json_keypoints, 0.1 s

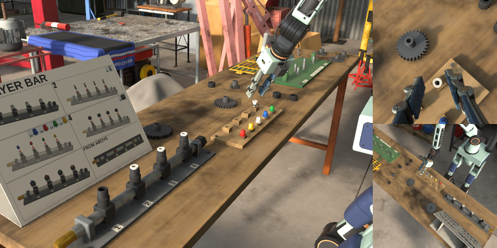R 486 -264 88, 45 -26 -85, -51 -86 -1, 40. Base. Camera 15 924 528, 49 -77 -41, -84 -54 1
{"arm": {"points": [431.6, -232.8, 190.7, 501.3, -238.6, 88.7, 470.7, -290.0, 88.2]}, "base": [0.0, 0.0, 0.000]}

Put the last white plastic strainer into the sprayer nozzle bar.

{"arm": {"points": [432.2, -233.5, 176.9, 502.0, -239.4, 75.0, 471.3, -290.8, 74.5]}, "base": [0.0, -0.1, 0.000]}
